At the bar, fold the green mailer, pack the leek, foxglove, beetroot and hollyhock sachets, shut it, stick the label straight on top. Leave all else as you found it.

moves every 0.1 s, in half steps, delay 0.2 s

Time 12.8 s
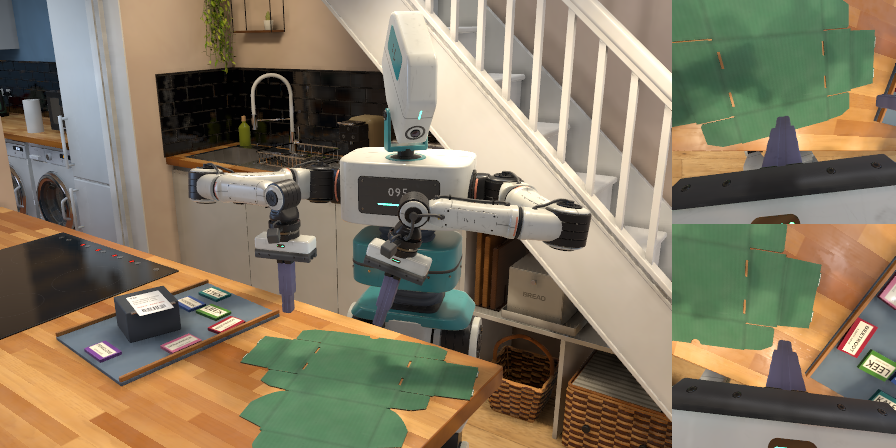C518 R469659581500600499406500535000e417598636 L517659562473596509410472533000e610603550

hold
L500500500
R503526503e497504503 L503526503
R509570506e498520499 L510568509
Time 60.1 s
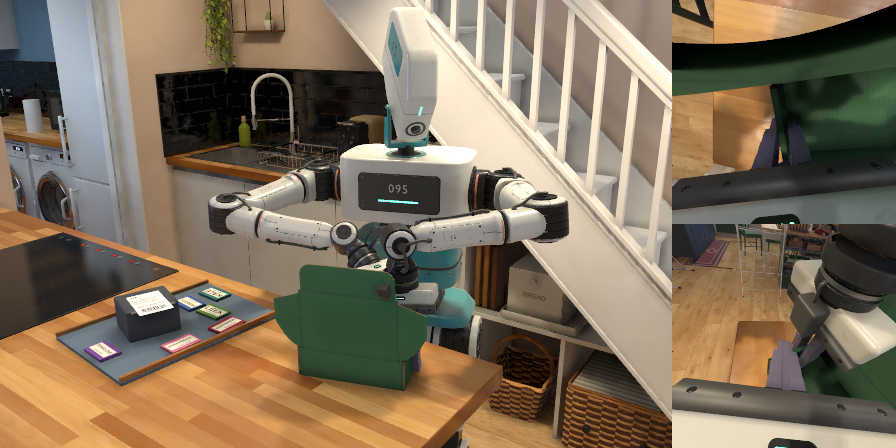C518 R537656543552554434423499437000e432611614 L533671535510599496406511532014e599599549

R488470499 L506490493505500514500
R491478504503504503510 L502488501501500504500
R448490517508512500509 L498458501
R400488527513522499515 L501424498
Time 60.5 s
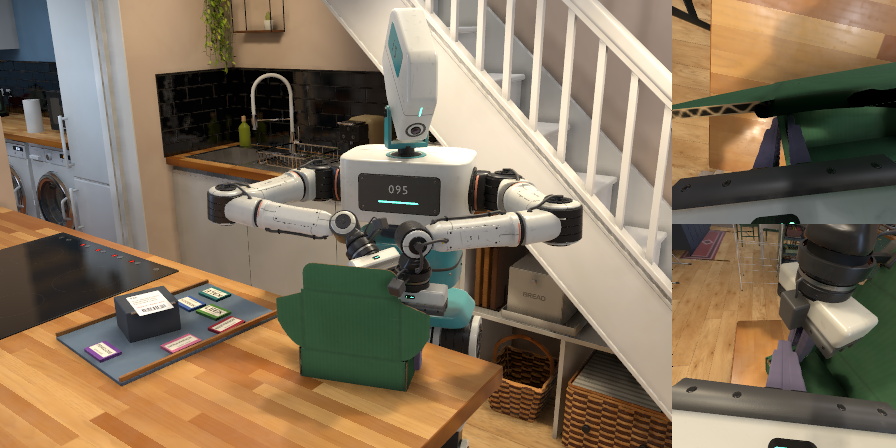C518 R535652543549560437421500439000e432605613 L533670534500600500406500533020e606600550

R379490536515528500500 L511410499e511456507
R376496540515528500523 L528416497500500500504e520456509
R374498539516528500500e447480598 L557440486
R374498539516528500522e457484598 L584466481500500500504
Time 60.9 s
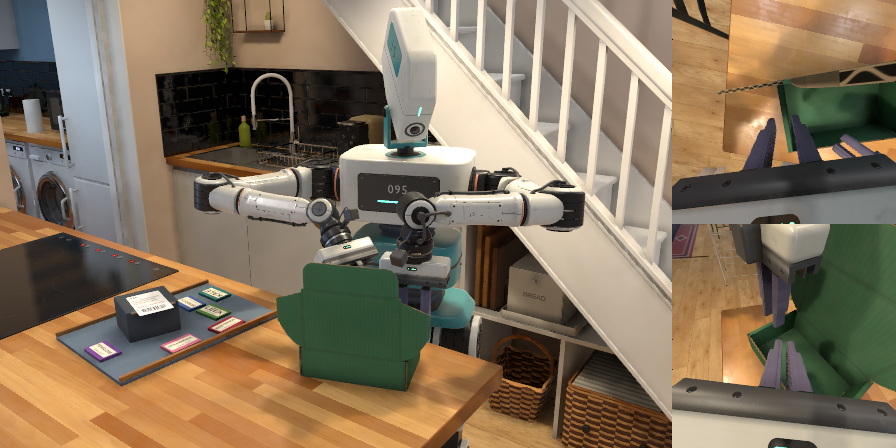C518 R514649550539565435412505453008e422601625 L534653534500600500405500533032e607594550

R374500539516530500500e463490602 L596478480
R373500541516530500508e471496602 L592482481
R371500541516530500500e481504596 L555490488
R370498530516530500509e489506582
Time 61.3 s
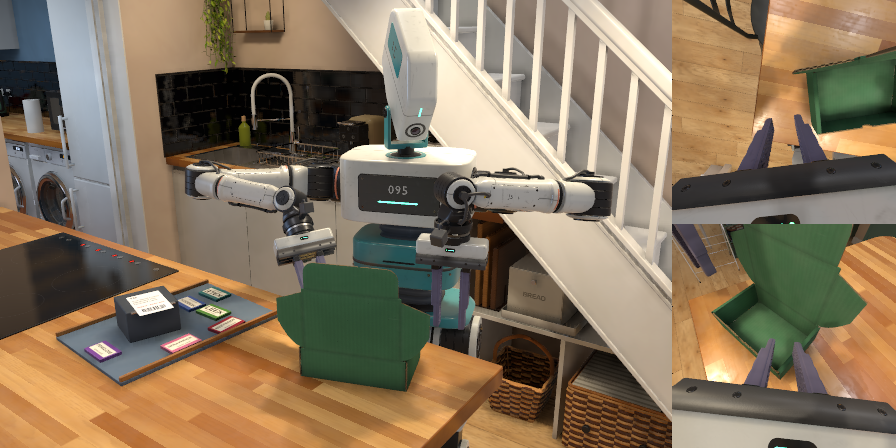C518 R486649559525573436404510474039e412598648 L553645530499600500405499532036e621590554

R371500503516532500500e496498547 L500502500
R375502473518534501509 L498502499501500498500
R381502450519534499500 L501502498
R383500442519534499509
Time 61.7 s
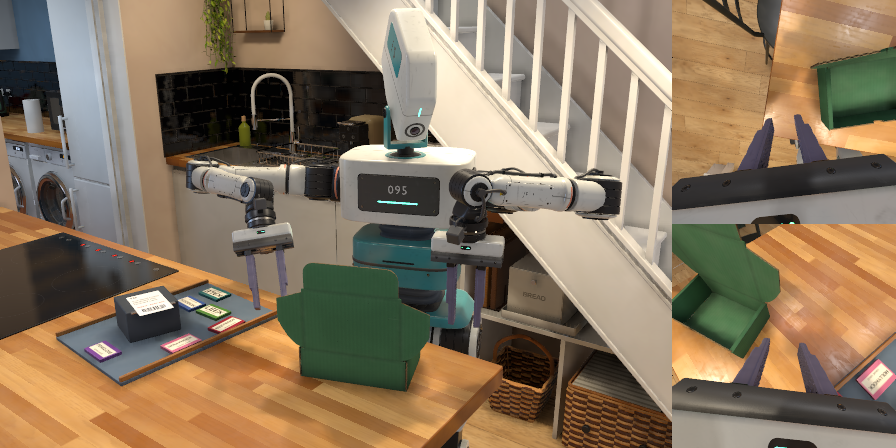C518 R457648562511580441401513499057e409599665 L557644529499600500405499533036e627590556

R379502456518534501500
R374502475516534502508
R369502494514532502500e504490485
R367502508515530500509e503492488
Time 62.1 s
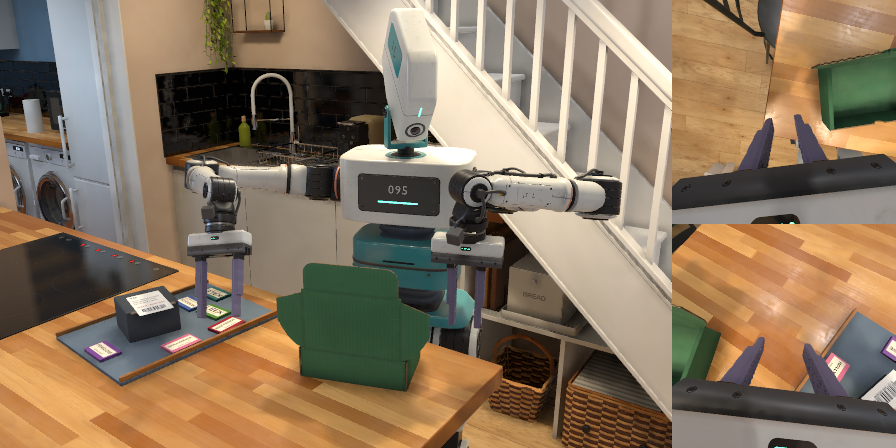C518 R431649552498588452404512526074e410597657 L557645529500600500405500533036e627590556

R368502515515530500500e504494486
R370504515514530502508e506492479
R370502515514530502500
R374500516514530502508
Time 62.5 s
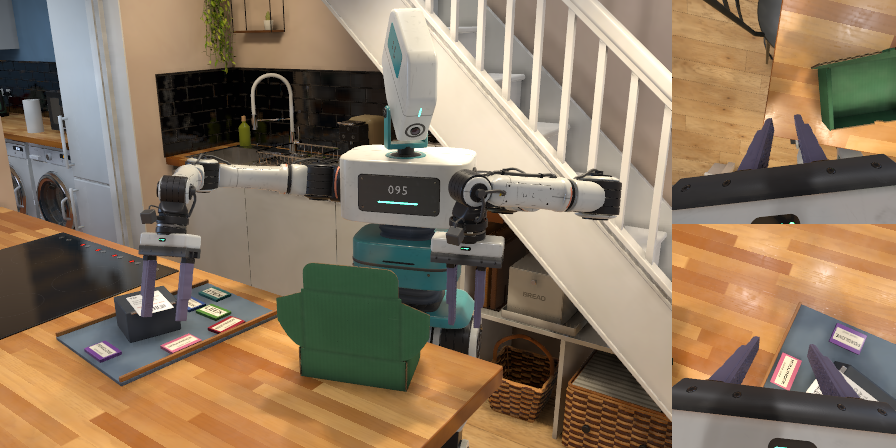C518 R402649554489593464413509548091e411595653 L557645529500600500405500533036e627590556

R389502514514526502500
R402502511512522501500
R417502509510518503500
R453500504505510503500
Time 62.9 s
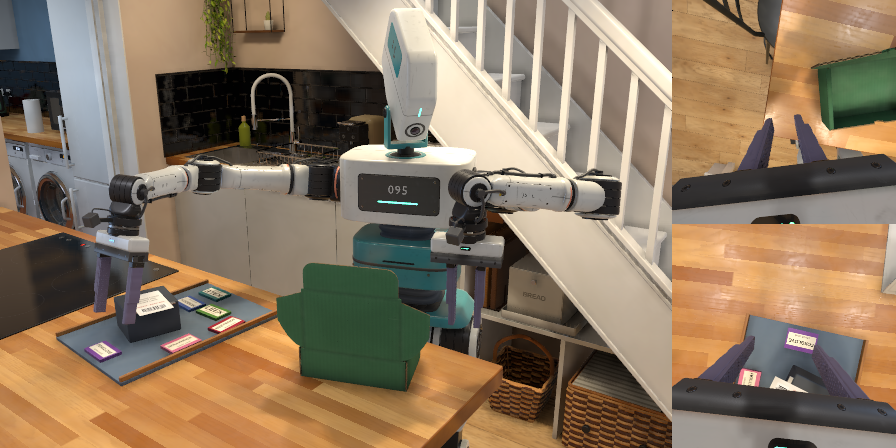C518 R376649557484596477425503566099e414594644 L557645529500600500405500533036e627590556

R485500500
hold
R501502498
hold
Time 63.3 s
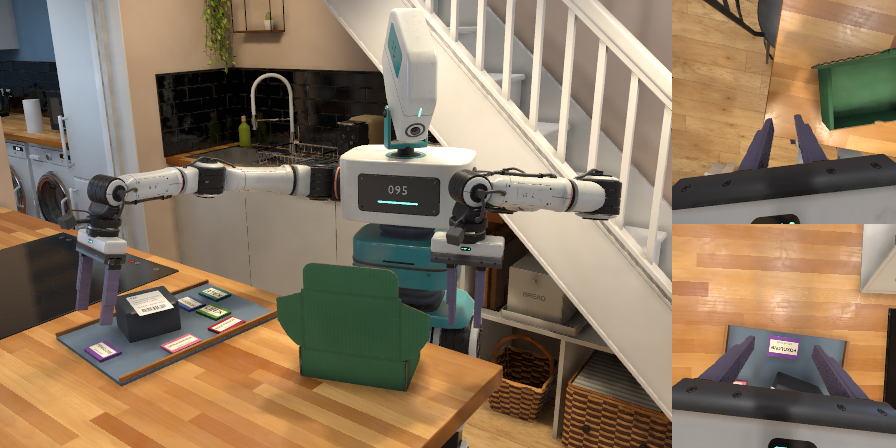C518 R367649559482597481429501570099e418594635 L557645529500600500405500533036e627590556

hold
R499500502 L499500502
R499498504 L501498504
hold
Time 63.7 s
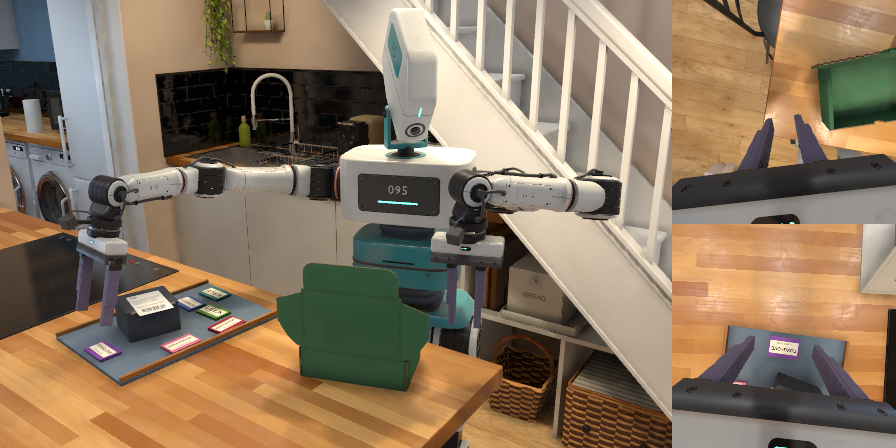C518 R367650558482597481429500570099e418594635 L557645529500600500405500533036e627590556

hold
hold
R499538502
R499576504
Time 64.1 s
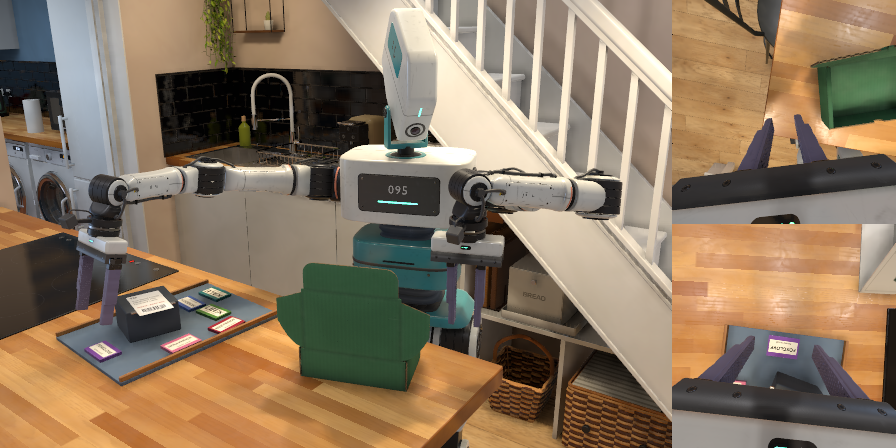C518 R367649559482597481429500570099e417594636 L557644530500600500405500533036e627590556

R498586506
R499576502
R500556500
R500536500500502500474
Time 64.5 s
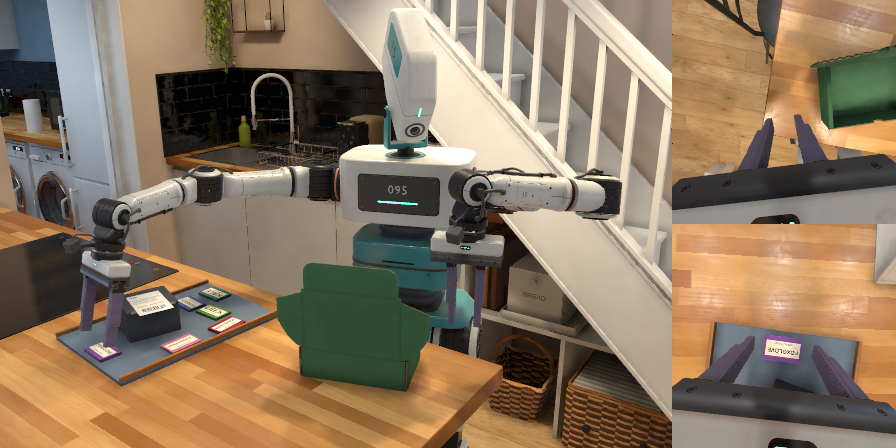C518 R367664560482597482429500570099e416599638 L557644530500600500405500533036e627590556

R500518500
hold
hold
hold
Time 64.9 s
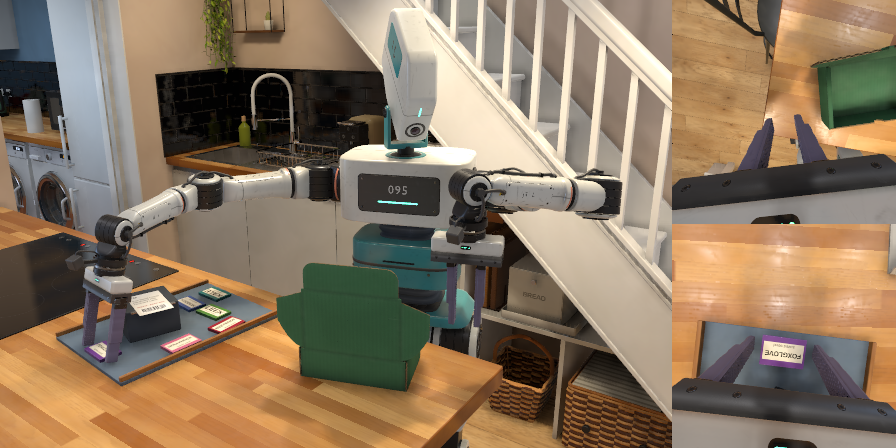C518 R367671560481597482430500571089e415603638 L557644530500600500405500533036e627590556

hold
R500498500
R500488500
R500472500
R502432501
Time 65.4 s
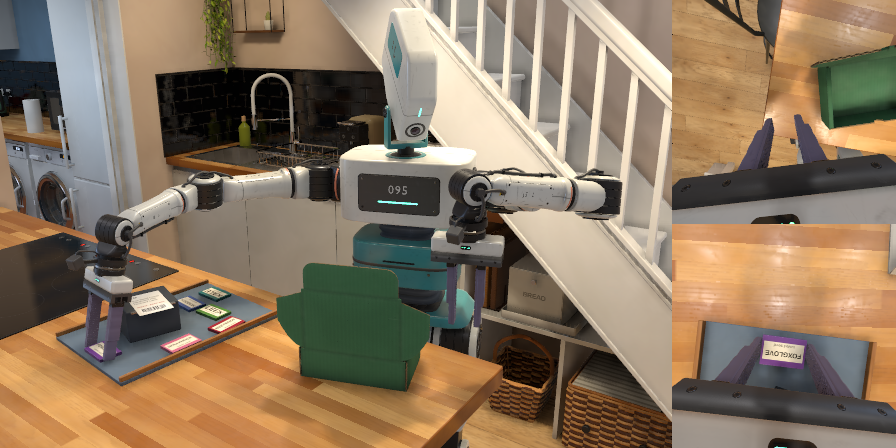C518 R367671560481597482430500571075e415603638 L557644530500600500405500533036e627590556

R508398500500498500500
R539402502500496500500
R575426505500494500500
R599462510500492500500e487474550
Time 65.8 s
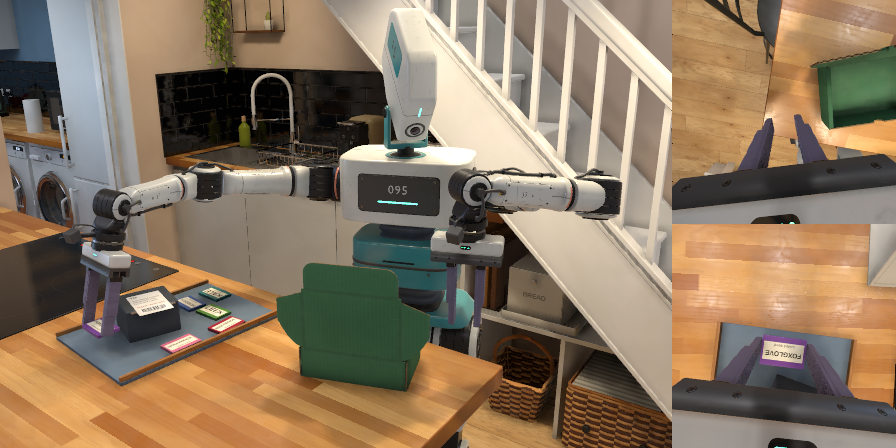C518 R369654560482596481429500570075e416597638 L557644530500600500405500533036e627590556

R615490510501490498500e488486544
R624504510502488499500
R624504510502488499500
R624504510501488498500
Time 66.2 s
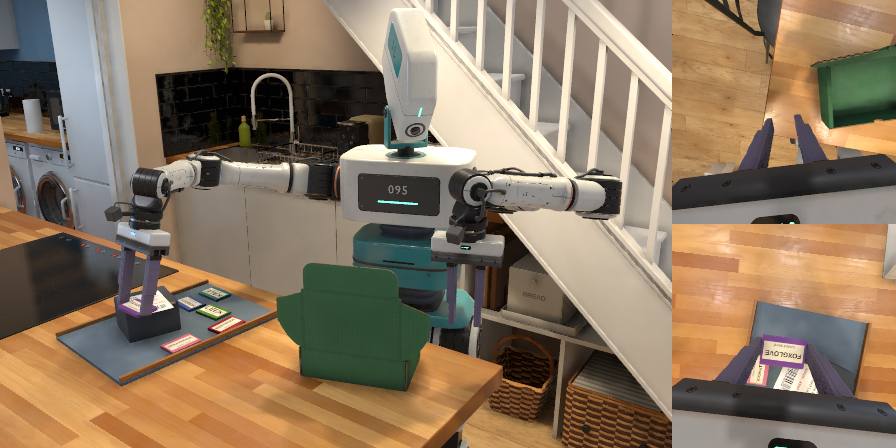C518 R392647562482596480424500565075e413592648 L557644530500600500405500533036e627590556

R626504510501490498500
R626506510501490496500
R624504510501488496500e506490485
R626504510501488498500e511484476
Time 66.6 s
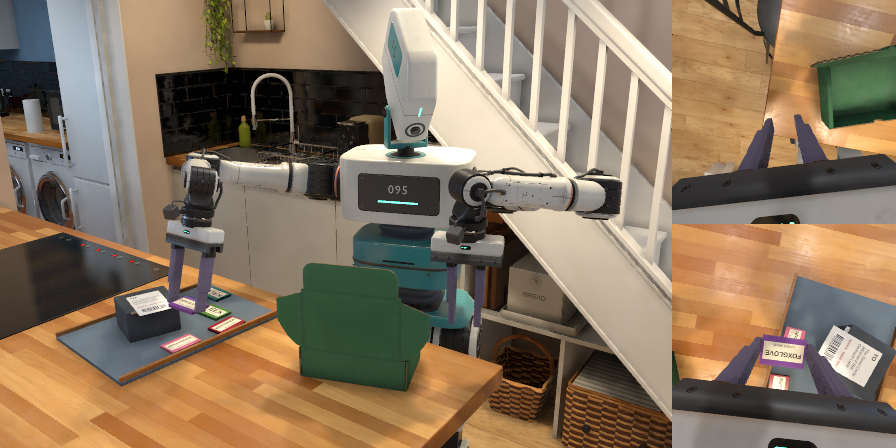C518 R419647564483596479419499559075e412592651 L557644530500600500405500533036e627590556

R626504508501488498500e514486464
R623506504501488498500e519486453
R623506497501488498500e528482439
R621508482501490498500e538482425
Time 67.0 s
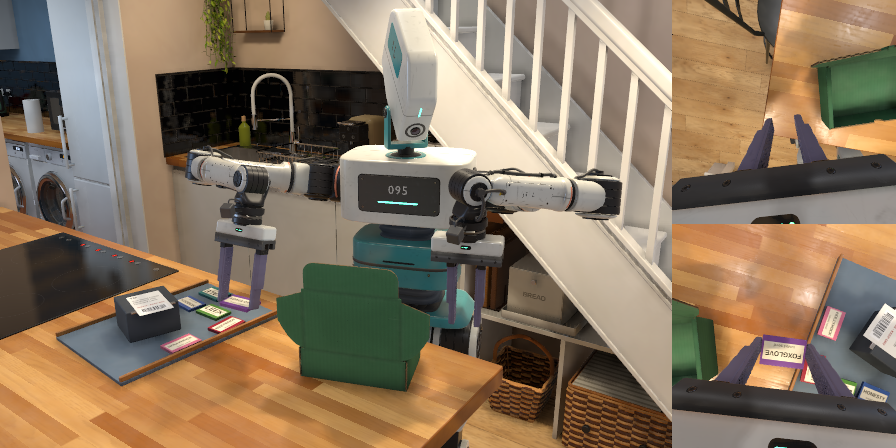C518 R446648566486596477414499552075e414589645 L557644530500600500405500533036e627590556

R616510467501490498500e549486416
R613512455501488498500e558492412
R611512449501488498500e566494414
R609512446501488498500
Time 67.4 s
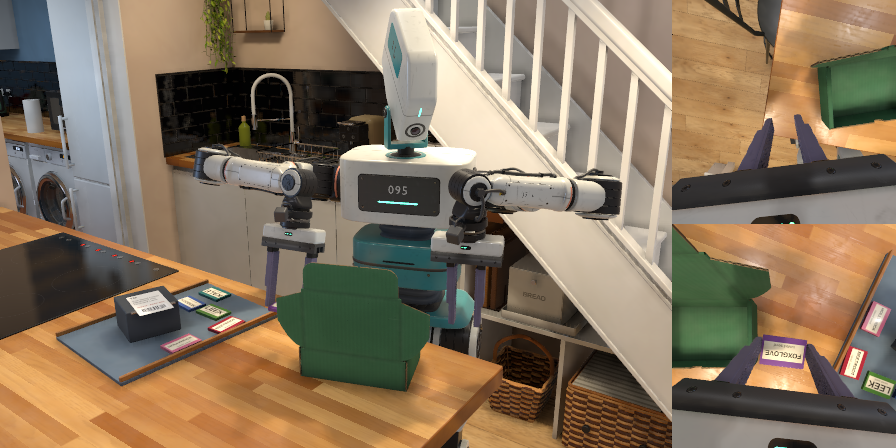C518 R472650561488596477410499544075e423585629 L557644530500600500405500533036e627590556

R609512448501488498500
R609512446498490499500
R602510450498490499500
R562508471
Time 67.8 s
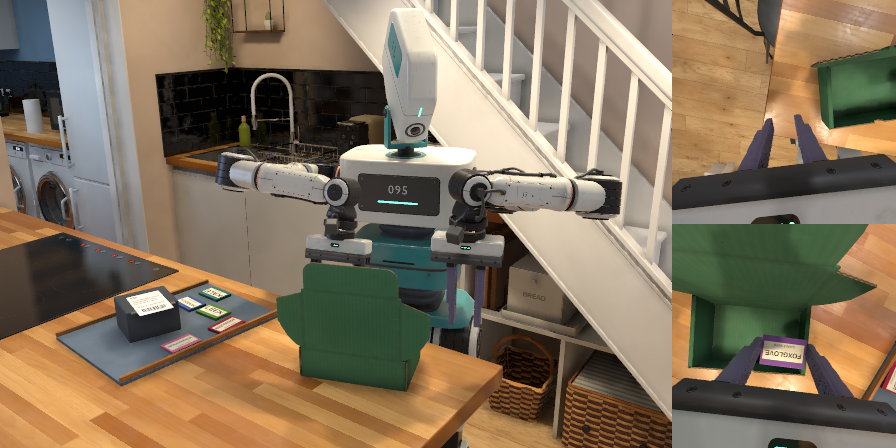C518 R497653549490597477407499536075e440585610 L557644530500600500405500533036e627590556

R517502490
hold
hold
R501500498
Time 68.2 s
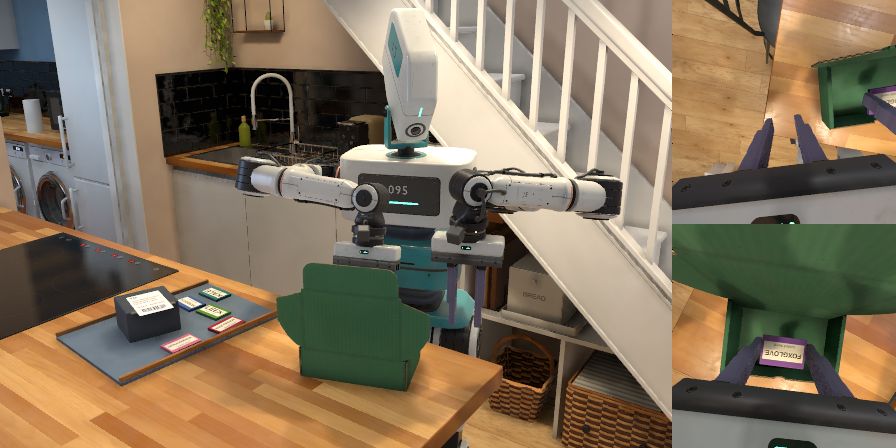C518 R508654544491597476406499533075e452586602 L557644530500600500405500533036e627590556

hold
R500516500
R498544499498498499500
R499566498
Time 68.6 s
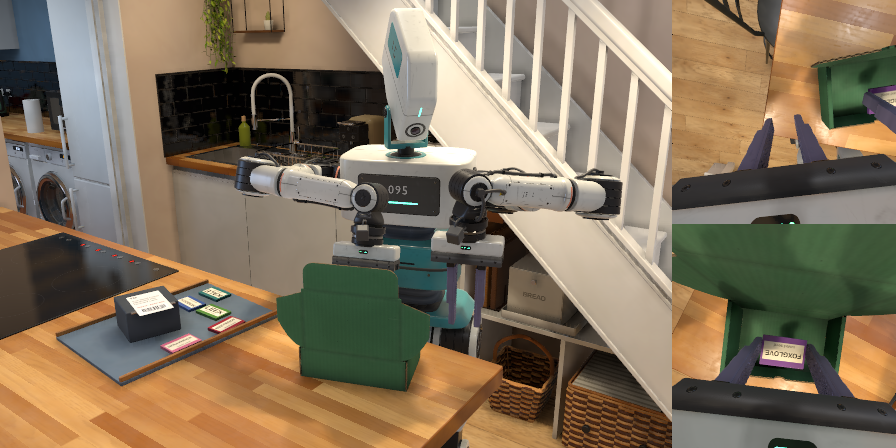C518 R508654543491597476406500533075e452586602 L557644530500600500405500533036e627590556

R499570496500498500500
R501560498
R500542500
R500524500500500500512
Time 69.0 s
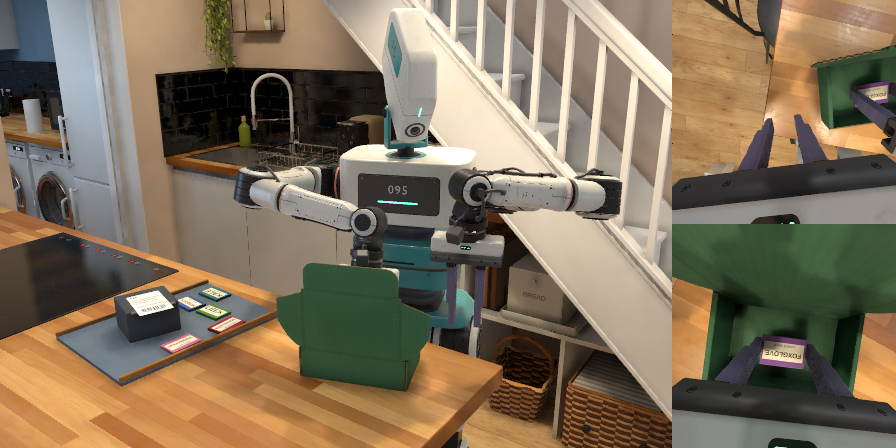C518 R508668543492597475405500532075e451592601 L557644530500600500405500533036e627590556

hold
hold
hold
hold
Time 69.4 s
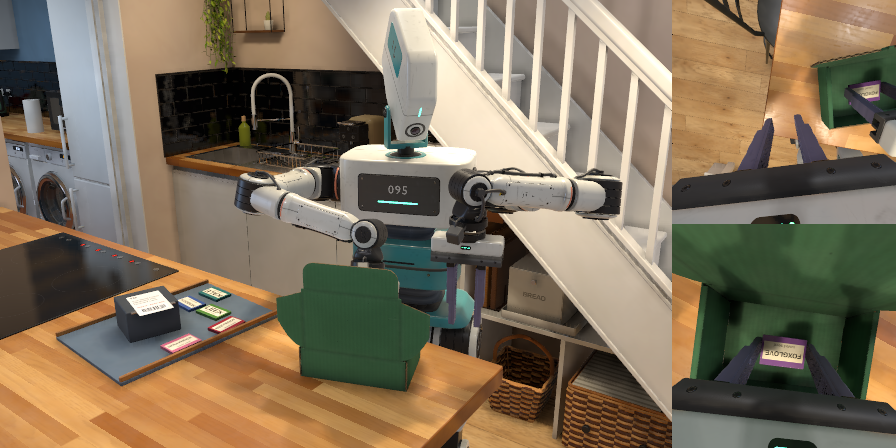C518 R508673543492597475405500532080e452595600 L557644530500600500405500533036e627590556

hold
R500486500
R500460500
R500442500
R500438500
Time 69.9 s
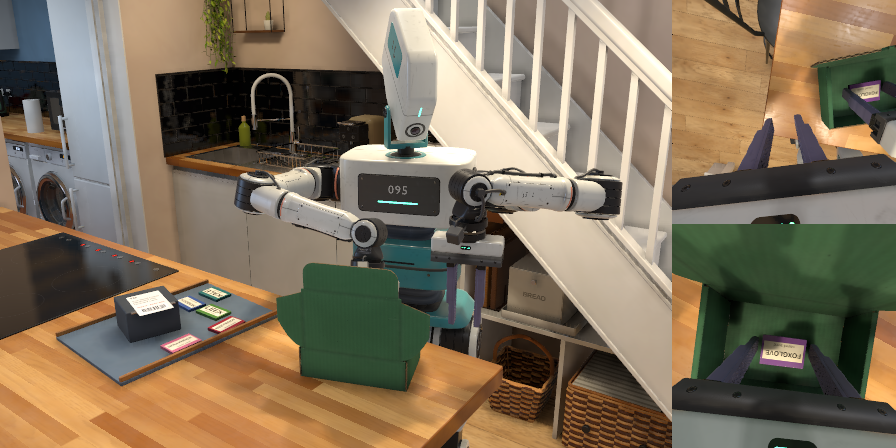C518 R508671543492597475405500532087e451595600 L557644530500600500405500533036e627590556

R488436507501508498500e494460513
R469428523501520496500e477458525
R444440541502534494497e457468536
R421470556502548492500
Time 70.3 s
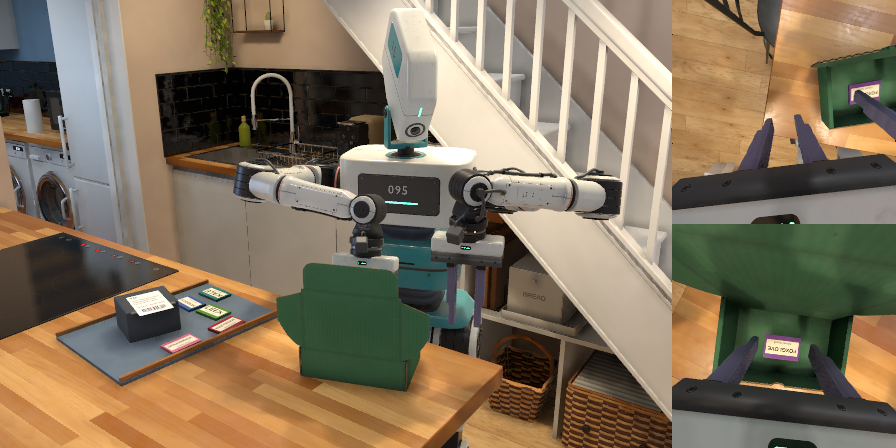C518 R507658544492597476406501534087e451587602 L557644530500600500405500533036e627590556

R408494565504556493500
R406502566504558493500
R408502567504558491500
R407500569504558491500
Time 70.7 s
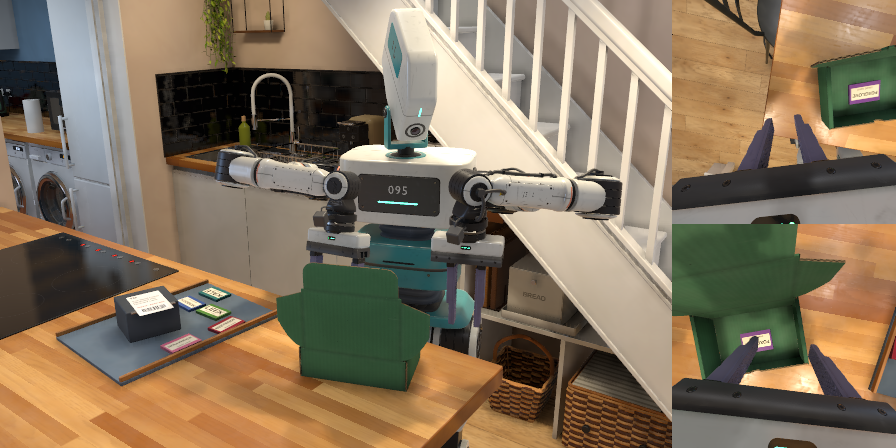C518 R491649555489597480423505563084e438583613 L557644530500600500405500533036e627590556

R407500569504558491497e444504578
R408500567506558491500
R410500567504558493500
R410500567504558493500
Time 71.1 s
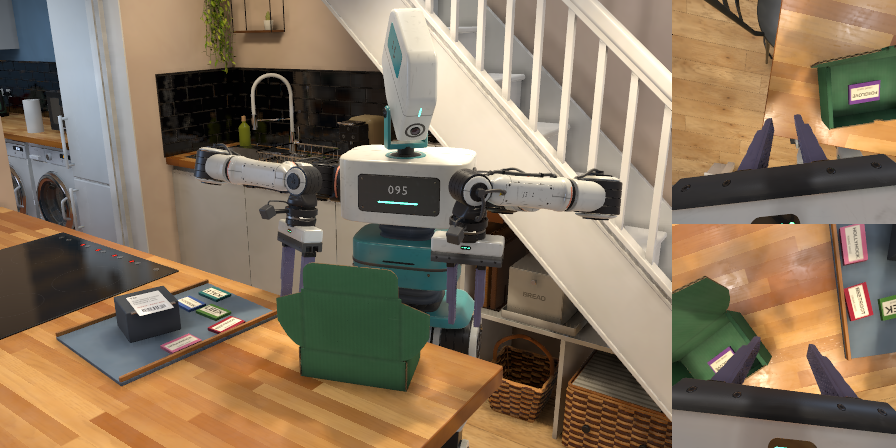C518 R470650570489599487459508591081e423584630 L557644530500600500405500533036e627590556

R408500567504558493496
R408500565504558491500
R410500565504558491500
R410498565504558493500e489520590
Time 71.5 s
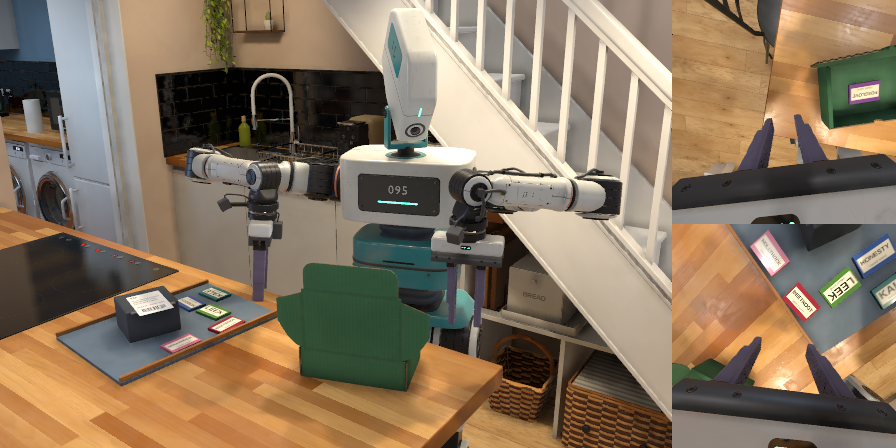C518 R450649585492599493503507600077e413589651 L557644530500600500405500533036e627590556

R410498565504558493497
R410500565504558493500
R431500550503544495500
R469500523502520499500
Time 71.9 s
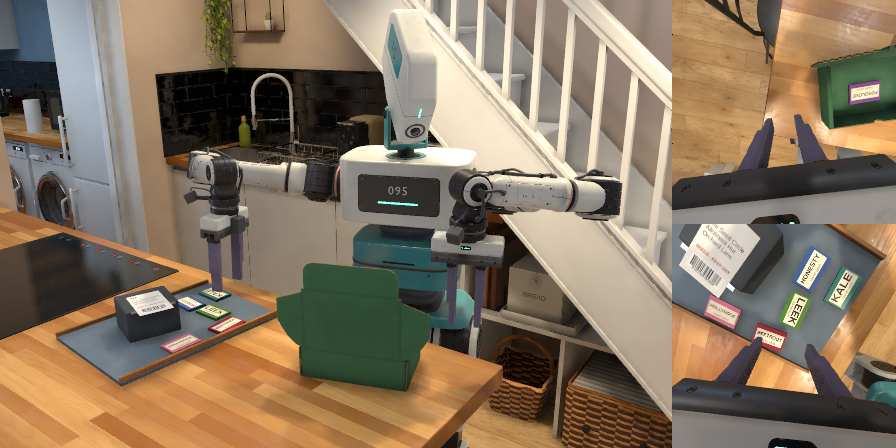C518 R430649600498600498547503588074e410595671 L557644530500600500405500533036e627590556

hold
hold
hold
R497540503
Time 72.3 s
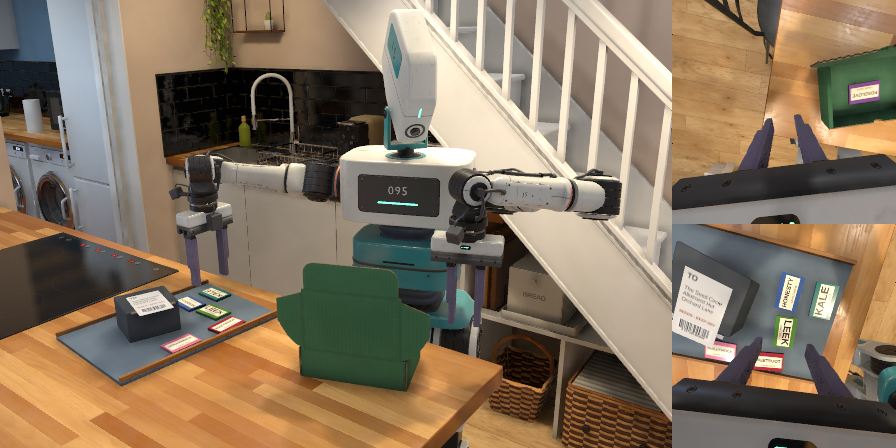C518 R421649606500600500564500577074e410598679 L557644530500600500405500533036e627590556

R497578505500500500500
R499586504
R499578502
R500558500
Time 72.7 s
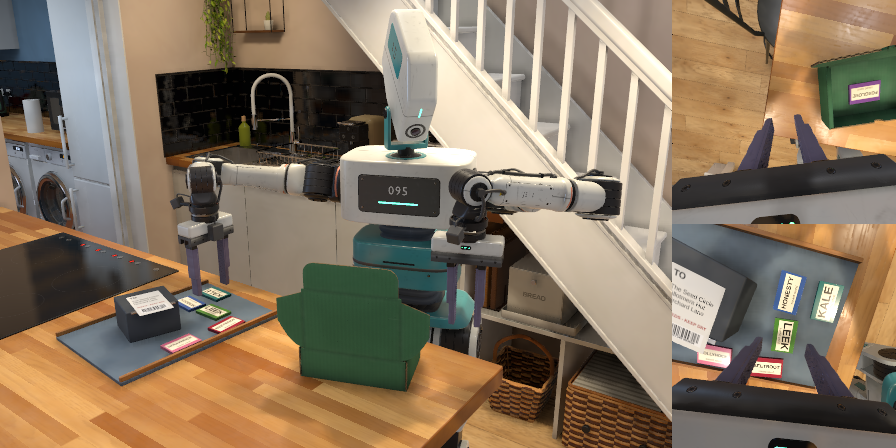C518 R421658607500600501564500577074e410601680 L557644530500600500405500533036e627590556

R500536500498500499474
R500518500
hold
hold
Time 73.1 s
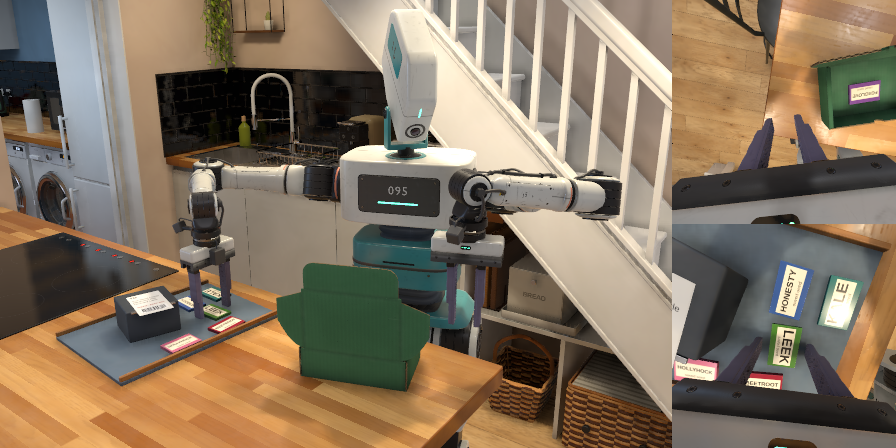C518 R421671607500600500564500577074e410603681 L557644530500600500405500533036e627590556

hold
hold
R500496500
R500488500
R500472500
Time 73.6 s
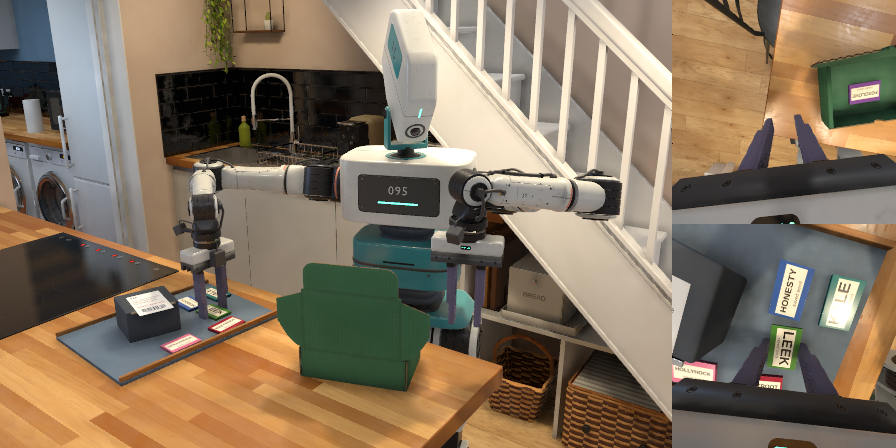C518 R420672607500600500564500577049e410603682 L557644530500600500405500533036e627590556

R501430498
R506396493e500474485
R533402476502496501500
R563428457502492501500
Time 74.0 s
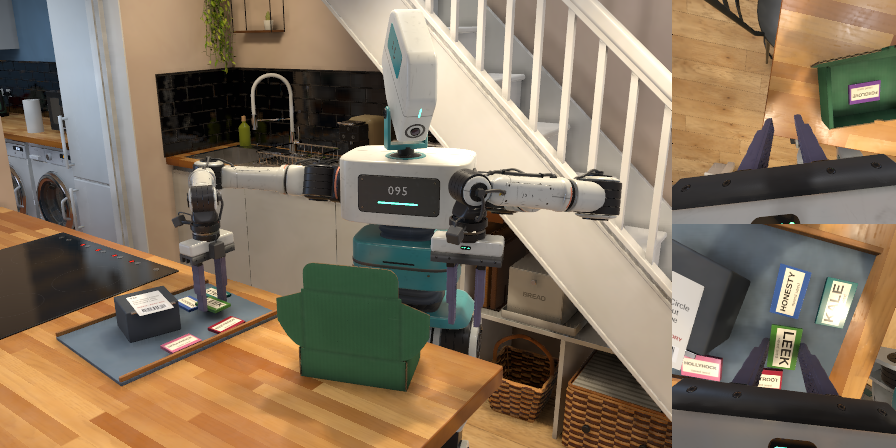C518 R420664607500600499564500577049e410602681 L557644530500600500405500533036e627590556

R586466440502490501500
R597496430500488500500
R602508428500488500500e514468400
R602510428500488500500e523468396
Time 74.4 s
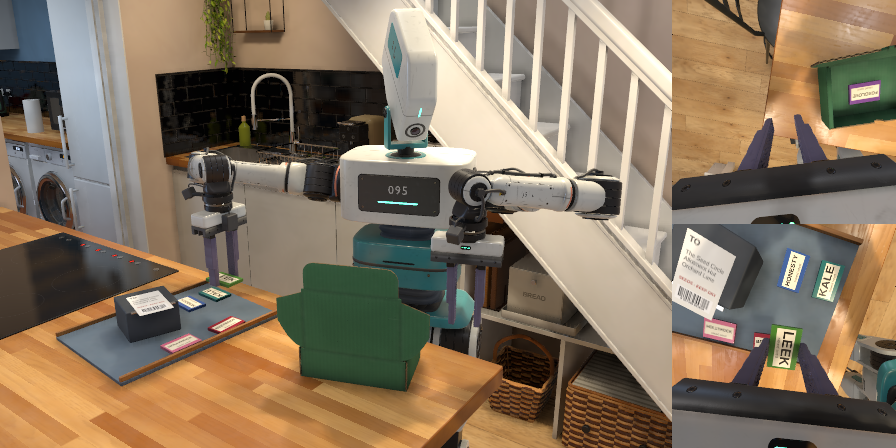C518 R433648598500600500560500580049e410594668 L557644530500600500405500533036e627590556

R602510428499488498500e533472397
R602510428499488498500e542478397
R602508428498488499500e550484397
R604508426499488498500e560488400
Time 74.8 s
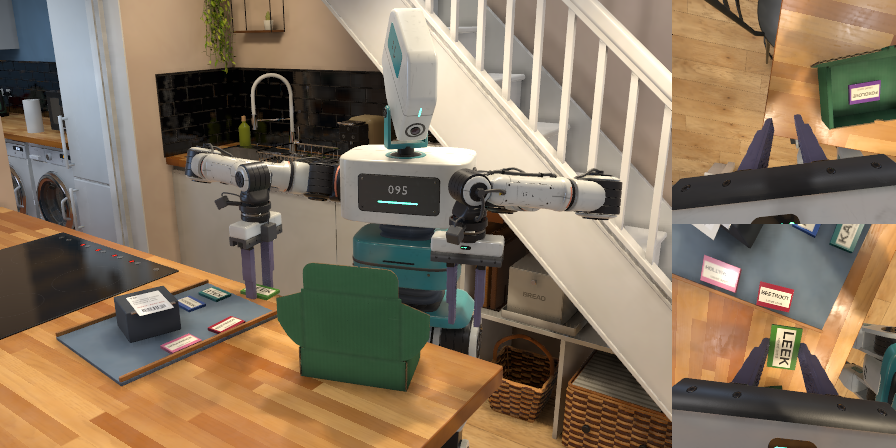C518 R455650582499600501552500585049e415587645 L557644530500600500405500533036e627590556

R602510426499486498500e569490404
R602510426498486499500e575496410
R600510427498488499500
R600508427498488499500
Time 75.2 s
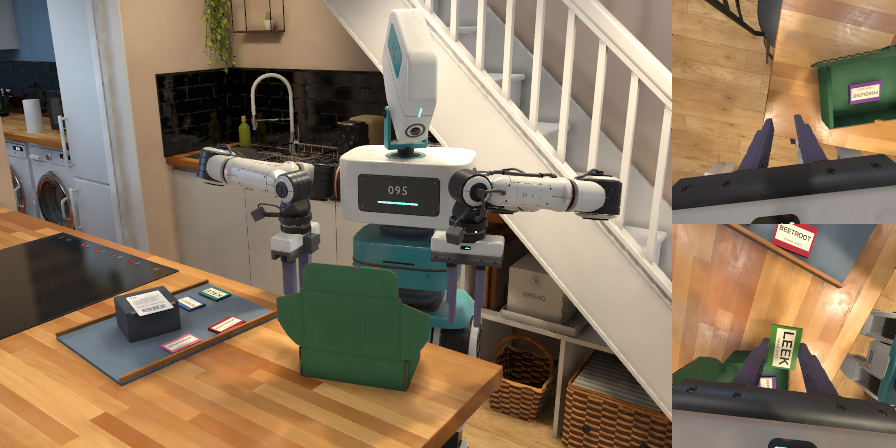C518 R478651566500600501544499590049e429584622 L557644530500600500405500533036e627590556

R600508425498488499500
R595508430496488499500
R559506458
hold
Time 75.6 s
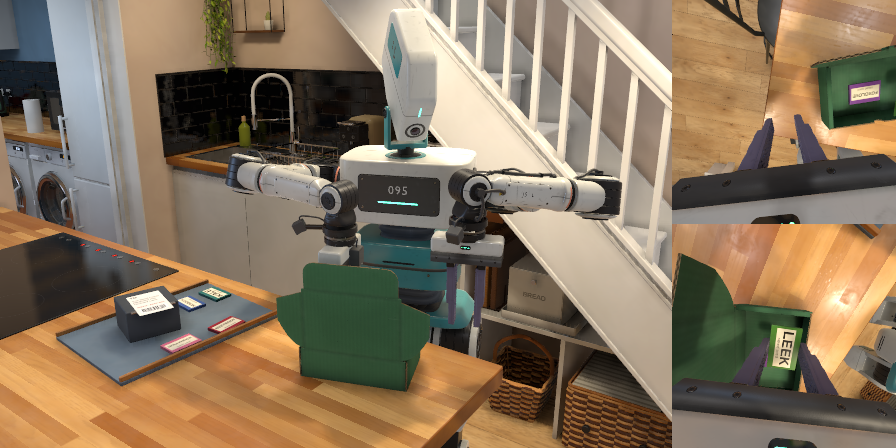C518 R501653550499600501535499594049e450585604 L557644530500600500405500533036e627590556

hold
R497500497
hold
hold
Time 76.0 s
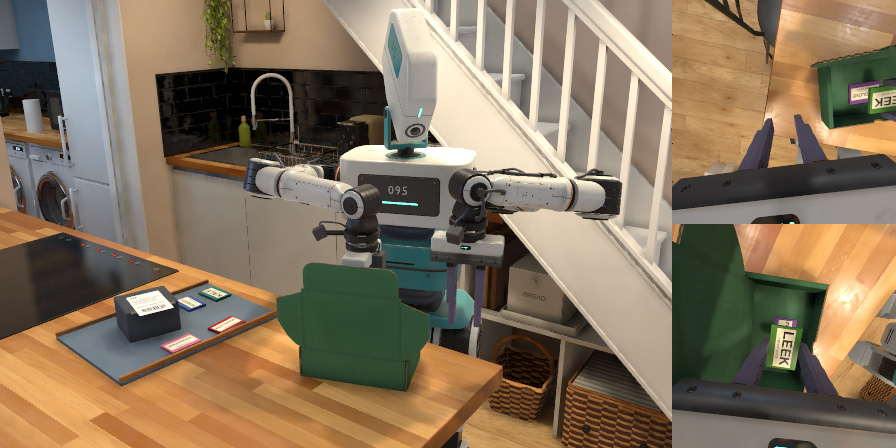C518 R509654545500600500532500595049e457586600 L557644530500600500405500533036e627590556

hold
hold
R498498499
R498498501
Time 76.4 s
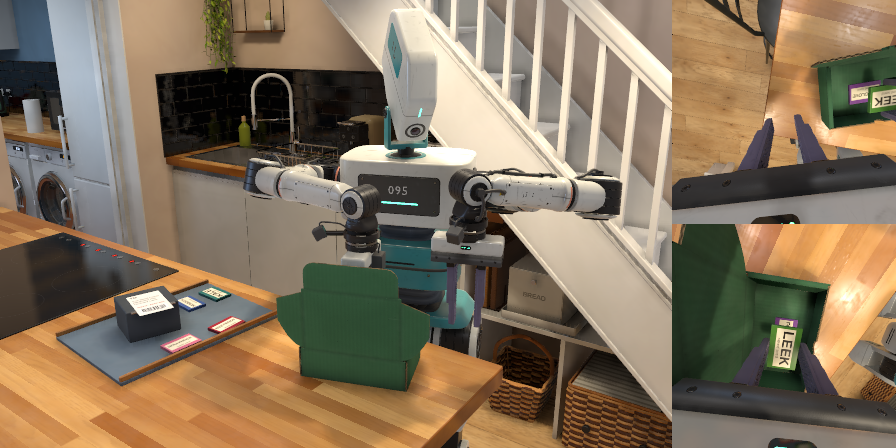C518 R509654545500600500532500595049e457586600 L557644530500600500405500533036e627590556

hold
R498500499
hold
hold
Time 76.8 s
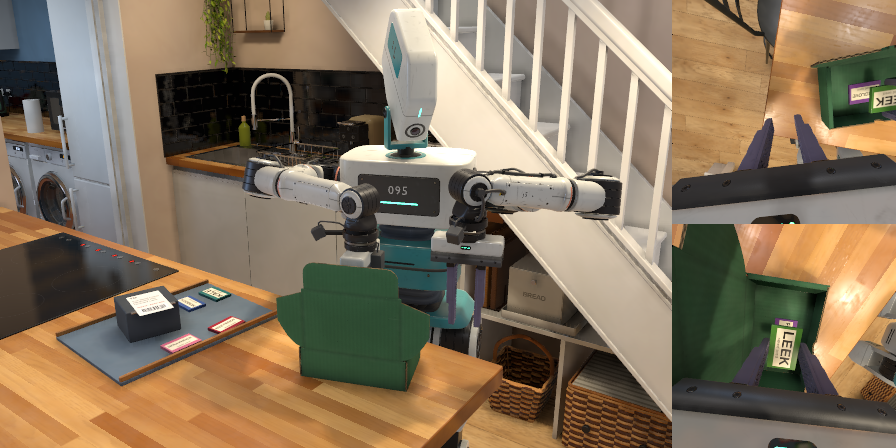C518 R508654545500600500532500595049e457586600 L557644530500600500405500533036e627590556

R500528500
R501554498
R501564498
R502560499
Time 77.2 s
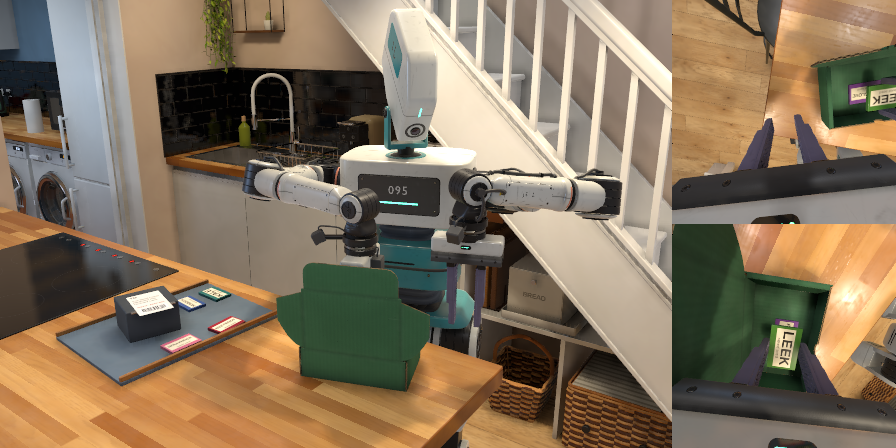C518 R508658545500600500532500595049e457587600 L557644530500600500405500533036e627590556

R500548500
R500532500500500500512
R500516500
hold
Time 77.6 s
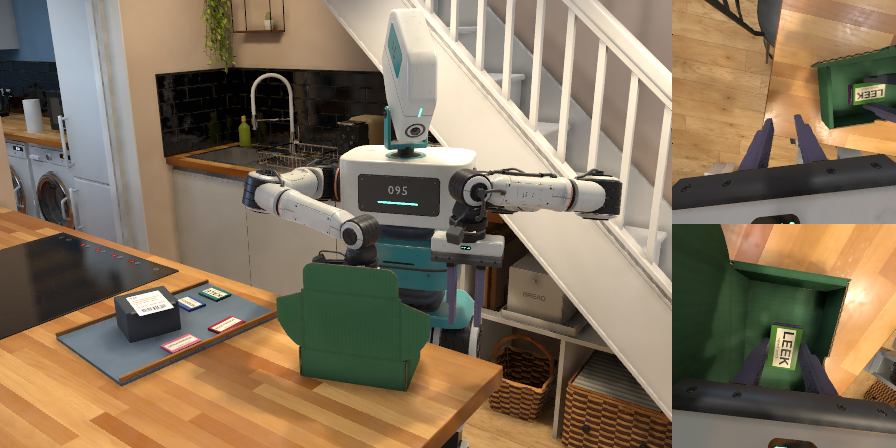C518 R508670544500600500532500595049e456594598 L557644530500600500405500533036e627590556

hold
hold
hold
R500496500
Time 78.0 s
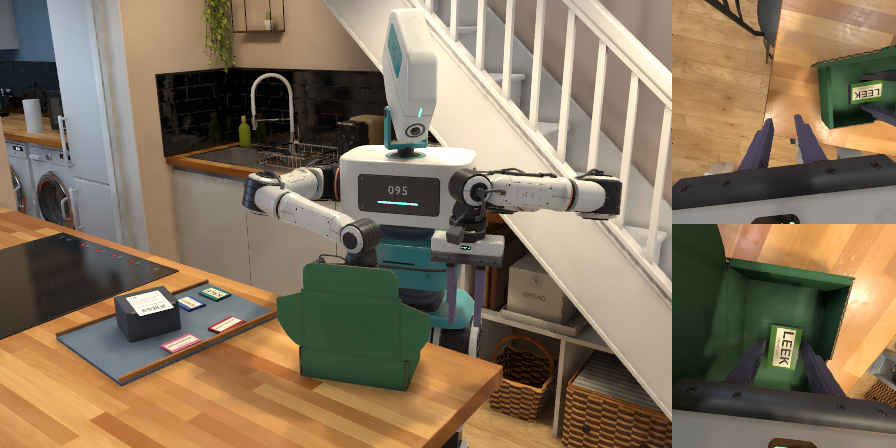C518 R508671544500600500532500595061e456595598 L557644530500600500405500533036e627590556

R500476500
R500454500
R501444498
R496442501500500500504
R477436515500504500500e481462518
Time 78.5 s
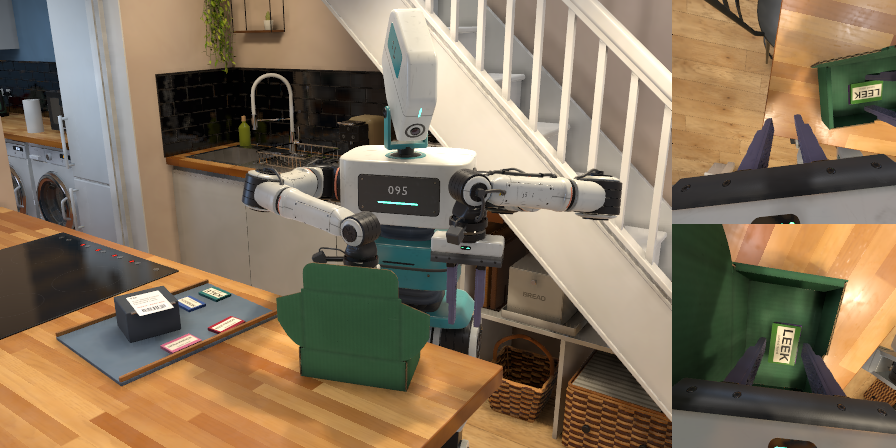C518 R508666544500600500532500595061e456592599 L557644530500600500405500533036e627590556

R452432527500508500510e458458532
R422454544502510501500e432474546
R403484555502510499515e414488560
R393498559500512500500e409498571
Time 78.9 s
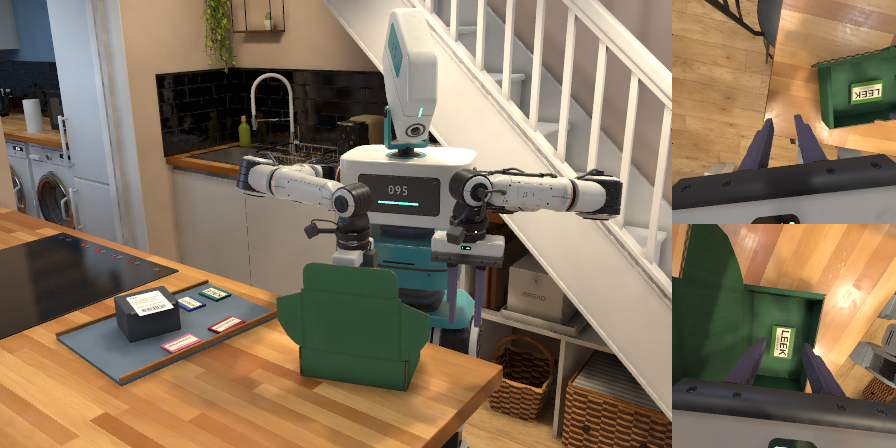C518 R503652547500600499535501594061e452584603 L558644530500600500405500533036e627590556

R393500561502512501521e416506575
R395500561502512501500e426508578
R395500561502512501516e432508585
R393500561502512501500
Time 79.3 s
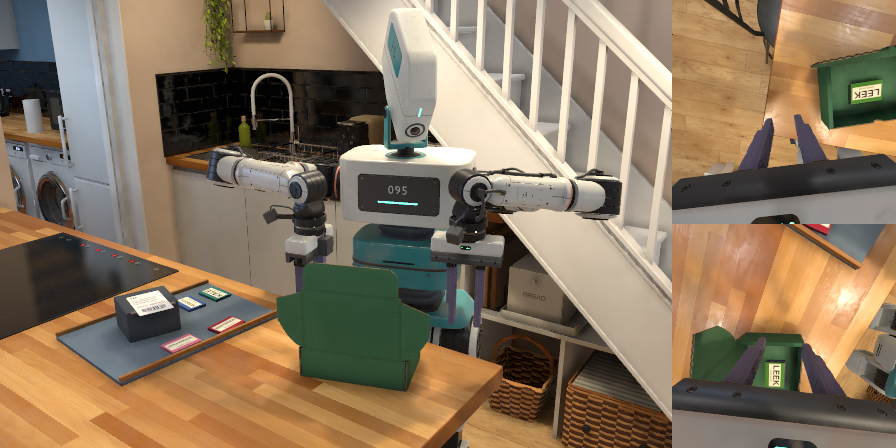C518 R480649560500600499543501590072e432583618 L557644530500600500405500533036e627590556

R393500561502512501506
R395500561502512501500
R395500559502512501505
R393500559501512502500
